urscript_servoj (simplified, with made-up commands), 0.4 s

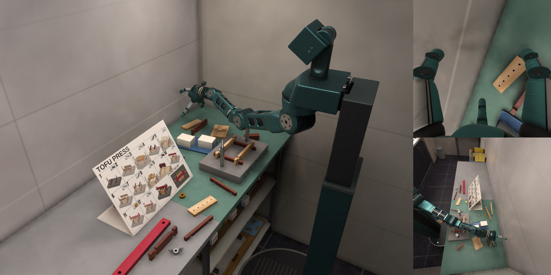R joints 30 59 43 32 -23 148, 773 -352 132, 64 -21 -74, -71 23 -67, 148, tips 0 -84 152, 74 42 153, -73 42 153. Torso joints 588. Base. Camera -165 1155 1001, 41 -75 -53, -88 -47 -1
servoj([0.5264, 1.0274, 0.7513, 0.5662, -0.4079, 2.5811])
rq_move(0)
set_thumb([0.000, -0.084, 0.152])
set_index([0.074, 0.042, 0.153])
set_middle([-0.073, 0.042, 0.153])
set_torso([0.588])
set_base([0.000, 0.000, 0.0000])

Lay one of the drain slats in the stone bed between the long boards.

servoj([0.5267, 1.0307, 0.7653, 0.5472, -0.4225, 2.6020])
set_thumb([0.000, -0.084, 0.153])
set_index([0.073, 0.042, 0.152])
set_torso([0.546])
